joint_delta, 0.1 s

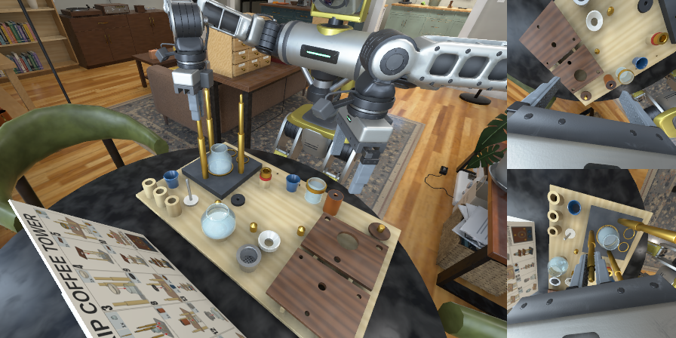R joints 115 38 -107 100 -71 86 122, 442 -154 1010, 0 0 -100, -89 -46 0, 13. L joints 116 57 -104 116 -74 91 8, 385 231 1005, 0 0 -100, -76 -65 0, 110. Torso joints 376. Base. Camera 792 312 1296, -61 -47 -64, -64 77 4

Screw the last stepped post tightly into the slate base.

R526492464499520479771487 B500500500
